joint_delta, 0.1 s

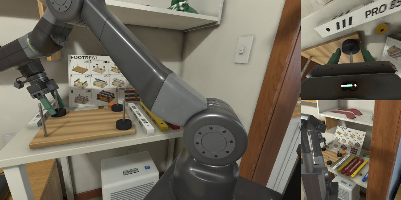R joints -17 59 48 -9 94 -22, 661 76 49, -30 -25 -92, 64 -77 0, 65. Torso joints 431. Base. Camera 12 324 286, 54 -79 -30, -82 -58 4

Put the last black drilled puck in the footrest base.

R504471496492531476500 B500500500
